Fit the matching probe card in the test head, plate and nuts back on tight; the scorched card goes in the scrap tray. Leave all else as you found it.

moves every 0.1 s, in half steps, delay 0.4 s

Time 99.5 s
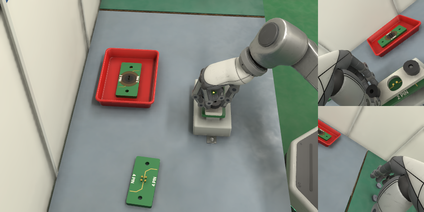C549 R570663530500600500402500522104t509490633i525612635m507613635r489613631e623624607 L532697427500600500598500479020t516467634i526431635m506432635r489453560e605641345

Lt500484496
Lt499485496
L501500504t499489497i499507498m500505498
L487500514499494498500t500497499i500502499m500501499
L471500515499490498500t500500499i500499500m500499500
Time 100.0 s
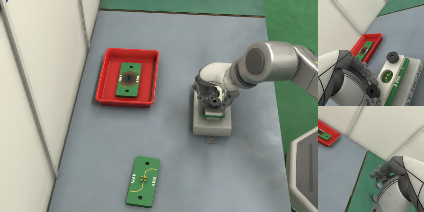C549 R570663530500600500402500522104t509490633i525612635m507613635r489613631e623624607 L532697427500600500578501438020t516468633i526431635m507432635r489453560e609640343

L455500495500490500500
L455500470499488503500t501493499i500496501m500497501
L498498458499488503500t501492499
L547494463500488500500t500499500i500496500m500496500r500501502
L568492497501488502500m500496500r500502505
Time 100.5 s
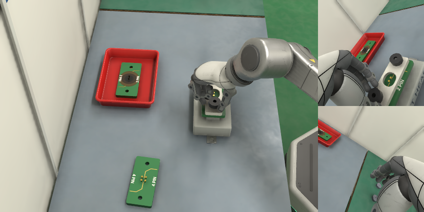C549 R570663530500600500402500521104t509490633i525612635m507613635r489613631e623624607 L527697427501600500582499442031t514478634i526431635m507432635r489453560e605641345

L564496533500488500500r500501506
L554502560499490498500t500501500i500503499r500501506
L540500565499490498500i500514498r500501504e464502518
L508502558499490498500i498513498m502510498e446508527
L467498533500490500500i500503500m501514497e444510531
